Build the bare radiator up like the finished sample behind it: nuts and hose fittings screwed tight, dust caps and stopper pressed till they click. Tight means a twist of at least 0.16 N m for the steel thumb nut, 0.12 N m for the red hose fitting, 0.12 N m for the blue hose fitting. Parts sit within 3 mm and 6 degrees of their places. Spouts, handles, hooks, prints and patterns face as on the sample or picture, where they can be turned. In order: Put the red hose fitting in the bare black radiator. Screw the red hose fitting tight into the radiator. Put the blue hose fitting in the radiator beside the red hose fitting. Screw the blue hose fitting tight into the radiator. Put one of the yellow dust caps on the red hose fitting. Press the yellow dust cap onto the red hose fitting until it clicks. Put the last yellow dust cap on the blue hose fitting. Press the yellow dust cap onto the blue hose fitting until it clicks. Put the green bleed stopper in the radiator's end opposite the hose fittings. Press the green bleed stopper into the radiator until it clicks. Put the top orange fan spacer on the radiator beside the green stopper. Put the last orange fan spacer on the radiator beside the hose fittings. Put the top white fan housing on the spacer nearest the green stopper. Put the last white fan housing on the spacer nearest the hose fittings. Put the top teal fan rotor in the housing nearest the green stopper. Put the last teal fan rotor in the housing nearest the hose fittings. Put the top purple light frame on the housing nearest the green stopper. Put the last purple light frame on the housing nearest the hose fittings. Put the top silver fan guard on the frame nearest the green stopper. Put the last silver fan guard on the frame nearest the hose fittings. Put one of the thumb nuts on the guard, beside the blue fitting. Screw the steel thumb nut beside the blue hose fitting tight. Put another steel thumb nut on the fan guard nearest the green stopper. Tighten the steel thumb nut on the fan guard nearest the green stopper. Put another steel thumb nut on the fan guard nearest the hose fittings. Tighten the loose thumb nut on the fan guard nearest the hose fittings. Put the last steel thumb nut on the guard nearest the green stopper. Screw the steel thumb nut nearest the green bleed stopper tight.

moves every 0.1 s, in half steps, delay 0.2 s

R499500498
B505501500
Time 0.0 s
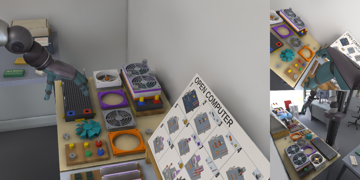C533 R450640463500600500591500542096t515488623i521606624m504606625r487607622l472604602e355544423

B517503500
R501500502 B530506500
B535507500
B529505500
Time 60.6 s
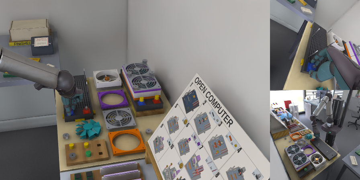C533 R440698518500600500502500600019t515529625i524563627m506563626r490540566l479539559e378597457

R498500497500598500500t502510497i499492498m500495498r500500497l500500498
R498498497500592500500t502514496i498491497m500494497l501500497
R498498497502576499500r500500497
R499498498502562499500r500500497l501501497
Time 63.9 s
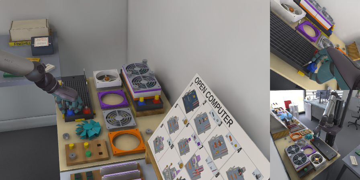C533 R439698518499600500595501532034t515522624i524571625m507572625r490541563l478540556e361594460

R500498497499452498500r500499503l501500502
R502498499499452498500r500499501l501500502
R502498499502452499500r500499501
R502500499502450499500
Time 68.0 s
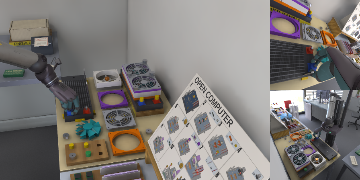C533 R439698518500600500594500467018t515531624i524563625m506563625r490542556l478542551e368595468

hold
Rt501506499i499497499m500497499r500501500
R500498497500496500500t500501500i500499500m500499500r500500499
R500498497500478500500t500498500i500502500m500502500r500499500
R500498497500458500500t500496500i500504500m500504500r500499500
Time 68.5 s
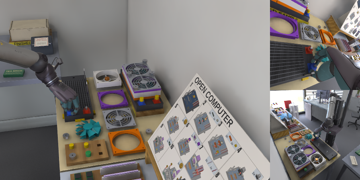C533 R439698518500600500592500462018t515530624i524563625m506564625r490542556l478542551e369596469

R499498498501426502500t500494500i500507500m500507500r500499502l500499501
R499498498501406502500t500494500r500499505l501497503
R499498498500408500500t500497500l501498505
R500498497502422499500
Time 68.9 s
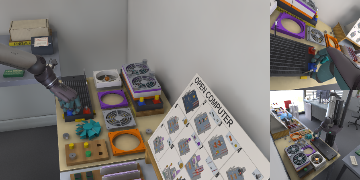C533 R439699519499600500599501488029t514525624i524569625m506569625r490541557l478541551e366595465

R500498497502436499500r500500502
R500498497502444499500r500500502l500501503
R500498497502446499500r500500502l500500503
R500498497500448497500r500500502l500500503
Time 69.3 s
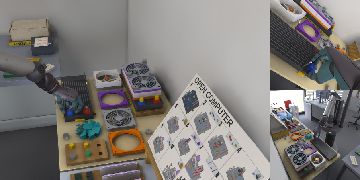C533 R439699518499600500595501532033t514523624i524571625m506571626r490540562l479539556e361594460

R500498497499450498500r500500502
R500498497499452498500r500500502
R502498499500452500500r500500502
R502500499502448499500e525500490
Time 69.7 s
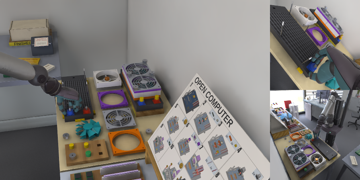C533 R439698518499600499582501557033t514523624i524571625m506571626r490540564l478539559e360594459

R500498500503436500500
R500498500503424500500
R500496500503408500500
R501496502502396499500
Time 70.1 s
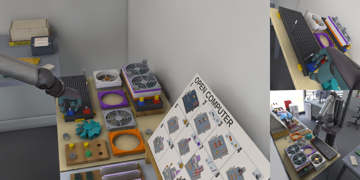C533 R439699518499600499561501579033t514523624i524571625m506571626r490540566l478539559e364594459

R502498499502400499500e589518474
R500498497502428499500
hold
hold
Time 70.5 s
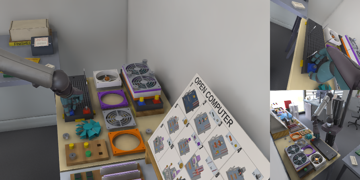C533 R439698519500600499511501599033t514523624i524571625m506571626r490540566l478539559e375596456

hold
R499500498
Rt501504500i499496500m500496500
Rt501512500i499488500m500487500
R499500498500504500500t500512500i500488500
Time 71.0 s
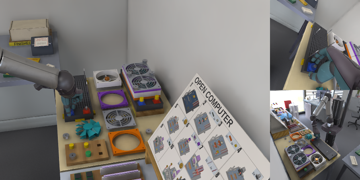C533 R439698518500600500501500600033t514523624i524571625m506571626r490540566l478539559e380597454

R499500498500522500500t500503499i500498499m500498499
R499500498500544500500t500506498i499499499m500500498r500500498l501500499
R499500498502574499500t501511496i499497498m500498497r500500497l501500497
R499498498502596499500t502511497m500496498
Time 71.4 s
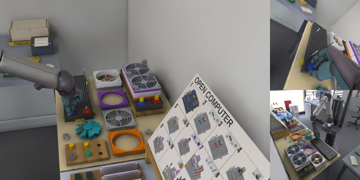C533 R439698518500600500504500600019t515529625i524563626m506563626r490540566l478539559e379597454

R497498500502594499500t503511497i499494499m500495499r500500497
R497498500502580499500r500500497l500500498
R497498500502564499500l500500498
R497498500500556500500i499494498r500500497l500501498
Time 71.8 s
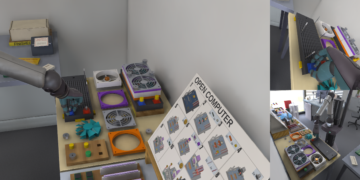C533 R439699518500600499542501591018t514530624i524564625m506563624r490540563l479539557e368595457

R498498501500552500500l501501498
R498498501500550500500r500501497l500501498
R498498501500548500500
R498498501500546500500
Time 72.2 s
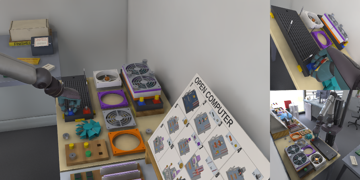C533 R439699518500600500572500569018t514530624i524563626m506563625r490540560l479540554e362594458

R498498501500546500500r500501498l500501498
R498498501499548498500
R498498501499558498500
R500498500499572498500t504511497r499502499e514502522
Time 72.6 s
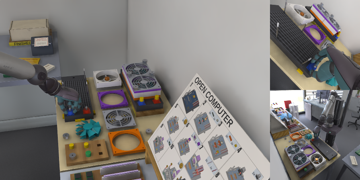C533 R439699518499600500590501544018t514530624i524563625m506563625r490541557l478541552e361594459

R500498500500586497500
R500498500499602498500
R500498500498604497500
R500498500498578497500
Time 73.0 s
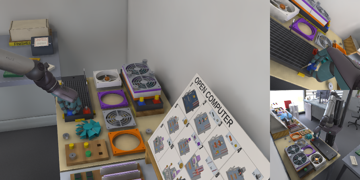C533 R439699518499600500600501509018t514531624i524564625m506563625r490543556l478542551e363594461

hold
hold
hold
hold
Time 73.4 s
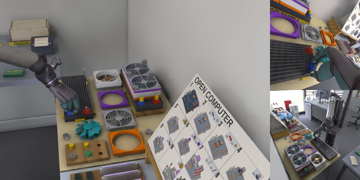C533 R439699518500600500593500464018t515530624i524564625m506563625r490543556l478542551e368595468

Rt504510497m500496498
Rt502505499i500497499m500498499
R500498500501496502500t500499500i500501500m500501500
R500498500501480502500t500498500i500503500m500503500
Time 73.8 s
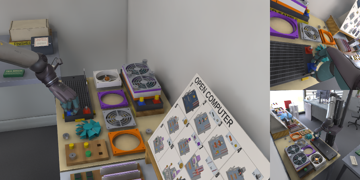C533 R439699518501600500592499462018t515530624i524564625m506563625r490543556l478542551e369596469

R500498500500458500500t500496500i500504500m500504500
R500498500500426500500t500494500i500506500m500507500r500498502l500499502
R500498497500404500500r500499504l500499503
R499498496500406500500r501497505l501497504
